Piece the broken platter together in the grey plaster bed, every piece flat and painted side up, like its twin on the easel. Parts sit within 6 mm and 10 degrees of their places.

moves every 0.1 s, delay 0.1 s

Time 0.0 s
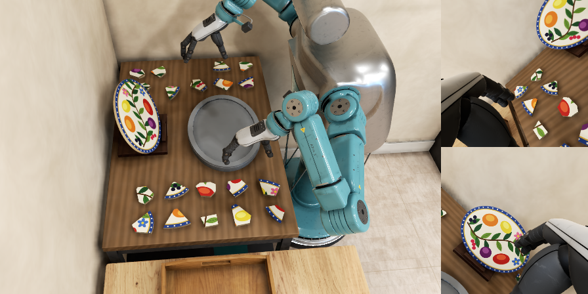C551 R493693490500600500401500487096t515488623i521606624m504606625e515660565 L524714413500600500599500513096t515512623i521394624m504394625e579710367

hold
R501498500 L500498500
R501492500e500496499 L501493500e504491500
R502485500e502491499 L501486500e507483500
R502480500500500501500e504486499 L502479500500500501500e505479501
R501476500e505484498 L501475501e498481503
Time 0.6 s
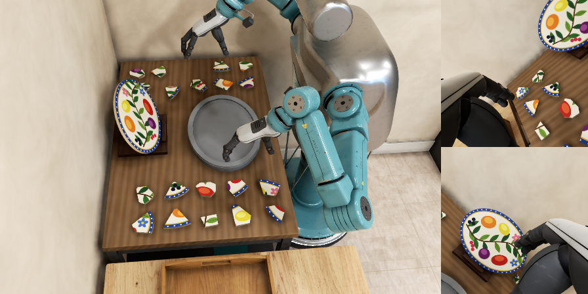C551 R494687490499600500401499487096t515488623i521606624m504606625e516656565 L524708413500600500599500513096t515512623i521394624m504394625e580704368

R500474500e506481499 L500475500e498479503
R500477500e506481500 L500477500e501479502
R500480500e505482500 L501480500e502480502
R500480500e505482500 L500480500e502481502
R500480500e506481500 L500480500e502480502
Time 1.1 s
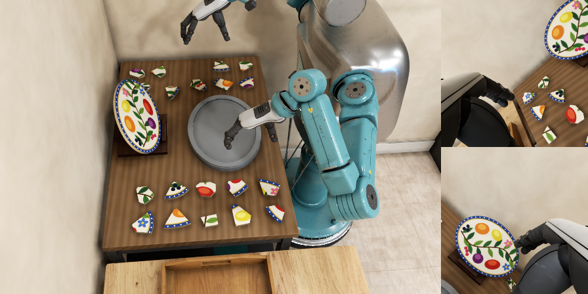C551 R494676490499600500401499487096t515488623i521606624m504606625e519648564 L525697413499600500599501513096t515512623i521394624m504394625e580695369

R500481500e505482500 L500481500e502481502
R500482500e505483500 L499481500e502481502
R499482500e505483500 L499482500e502482502
R499482500e504483500 L500482500e502482502
R500481500e504482500 L500481500e502481502
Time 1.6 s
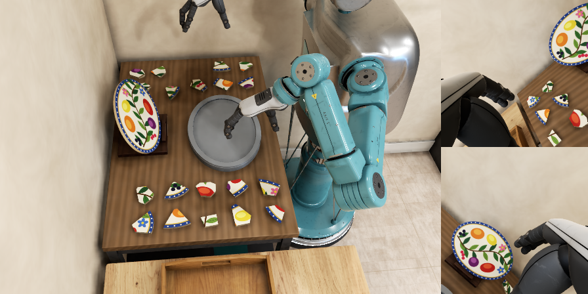C551 R493665490499600500401499487096t515488623i521606624m504606625e522638564 L524686414500600500599500513096t515512623i521394624m504394625e581685370

R500480500e505481500 L500480500e502480502
R499481500e504482499 L499481500e501481502
R499482499e504483499 L499482500e501481502
R499485499e503485499 L499485500e502483502
R499490500500500499500e501487501 L499489500e505485501
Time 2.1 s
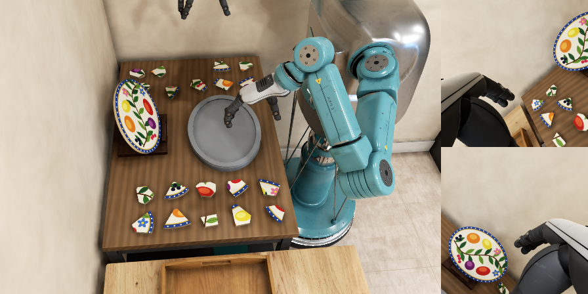C551 R493655490499600500401499487096t515488623i521606624m504606625e524627563 L524675413500600500599500513096t515512623i521394624m504394625e582673371

R498496500 L499495500500500499500e504491500
Le501497500
L500501500500500500500
R500499500
hold
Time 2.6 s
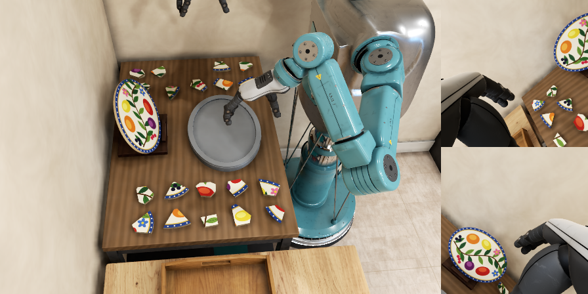C551 R492654490500600500401500487096t515488623i521606624m504606625e524626564 L524675414500600500599500513096t515512623i521394624m504394625e583671371

L500502499500501500500
L496515494500507500500e522499494
L493531489500514500500e542496490
L495543491500517500500
L498549495500518501500
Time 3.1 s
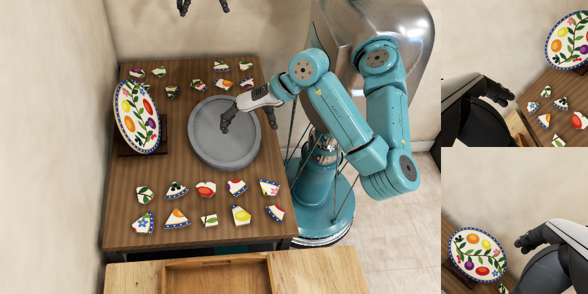C551 R493654490500600500401500487096t515488623i521606624m504606625e524626564 L522686410501600500600499496096t515512623i521394624m504394625e597670368

L499552499500519501500
L499553499500519500500
L499553499501519500500
L500554499501519501500
L500553499500519501500
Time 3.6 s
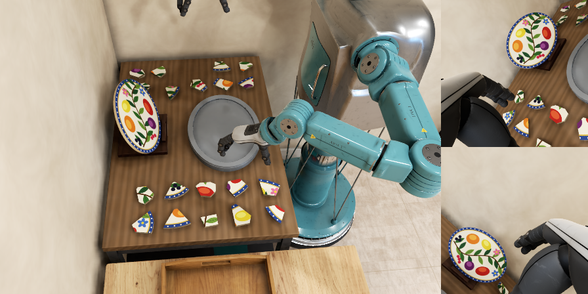C551 R493654490500600500401500487096t515488623i521606624m504606625e524626564 L521715410500600500592500461096t515512623i521394624m504394625e608663368

L500553500500518500500
L500553500500518500500
L500553500500519500500
L500551500499519500500
L500549500499517501500
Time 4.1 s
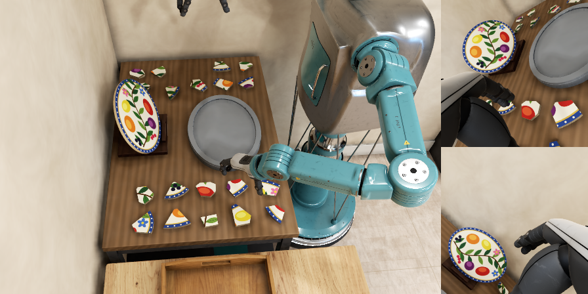C551 R493654490500600500401500487096t515488623i521606624m504606625e524626564 L521743410500600500574500432096t515512623i521394624m504394625e603678369

L500540500500514501500
L500528500500510500500
L500514500499506500500
hold
hold
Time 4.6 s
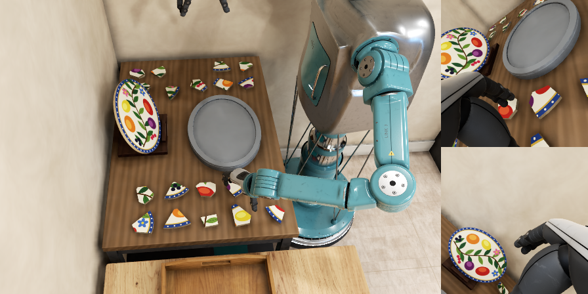C551 R493654490500600500401500487096t515488623i521606624m504606625e524626564 L521756410500600500562500421096t515512623i521394624m504394625e600687372

hold
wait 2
R501501499499500500500 L500500500
R502502497497499498500
R503502493494499496500
R504503489491498494500
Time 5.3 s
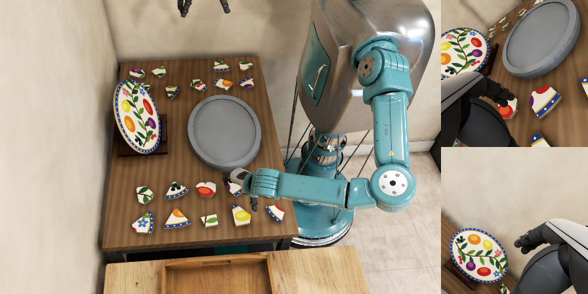C551 R493654489502600497401502486096t515488623i521606624m504606625e524627564 L521756410500600500562500422096t515512623i521394624m504394625e600687372

R506503486488498493500
R508503483485498490500
R510501481482498488500
R511499479479498485500
R512494479475498483500
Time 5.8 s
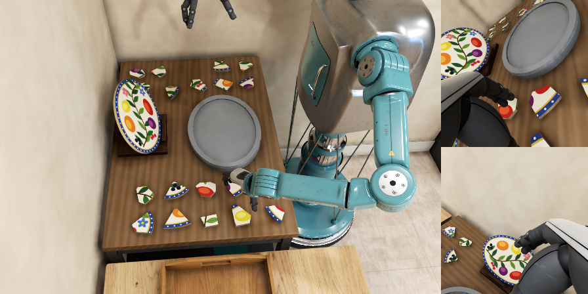C551 R498655480518595475403513481096t515488623i521606624m504606625e521632566 L521756410500600500562500422096t515512623i521394624m504394625e600687372

R511489480472499480500e489531508
R510483483471501477500e489534509
R507476487469502475500e492536510
R502469493466503473500
R496465500465503469500
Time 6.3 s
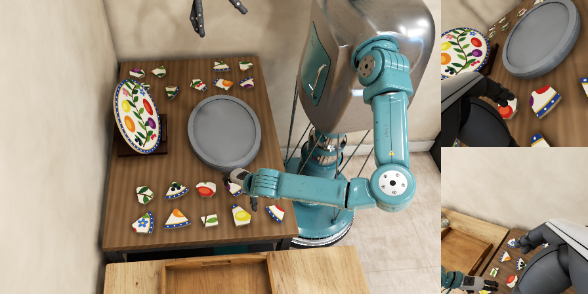C551 R505646469549558434413537468096t515488623i521606624m504606625e516648570 L521756410500600500562500422096t515512623i521394624m504394625e600687372

R499468503466502464500
R511480499470497457500
R525491494474491450500e502551498
R528494495476487443500e506552495
R520494502479486438500e510554494
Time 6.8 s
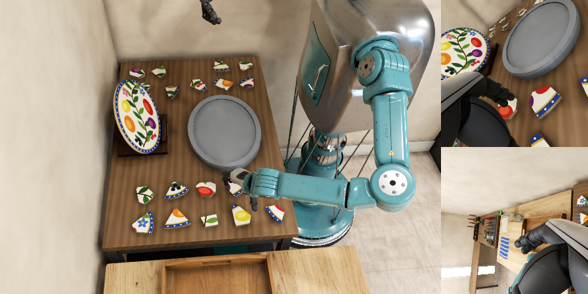C551 R509630468560471425453564438096t515488623i521606624m504606625e515672573 L521756410500600500562500422096t515512623i521394624m504394625e600687372

R509495508481484435500e515555493
R498500512482482432500e520555493
R487508515484481430500e525554494
R477516519484481429500e530552495
R466512525482486434500
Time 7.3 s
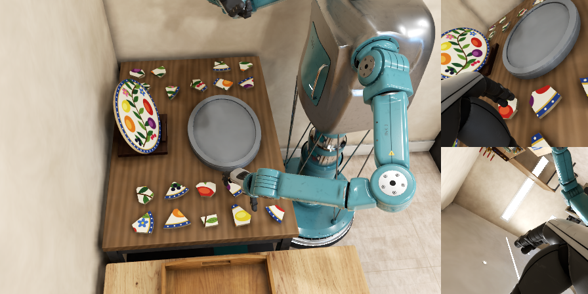C551 R509626473492410457549535420096t515488623i521606624m504606625e524701570 L521756410500600500562500422096t515512623i521394624m504394625e600687372

R457503533482496444500
R453501539484503454500
R455507542487506458500
R461517541488505459500e511512501
R469526538489504460500e512514498
